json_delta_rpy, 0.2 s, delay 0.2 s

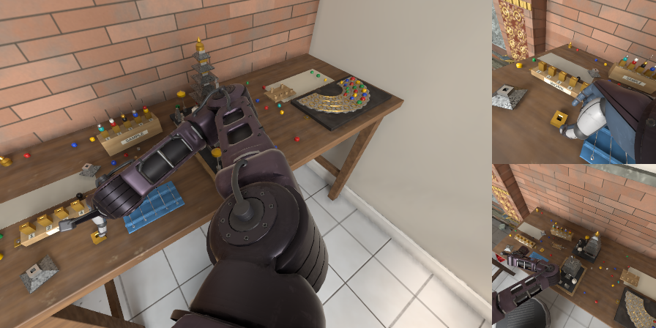R 466 -214 846, 24 34 -91, 82 -58 0, 25, tips 12 13 104, 12 66 105, 5 36 62, -8 34 56, -18 33 50. Base. Head -75 49. Camera 71 -78 1329, 17 -63 -75, -97 -26 0

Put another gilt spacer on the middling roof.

{"arm": {"position": {"x": 0.7, "y": 1.3, "z": -2.6}}}
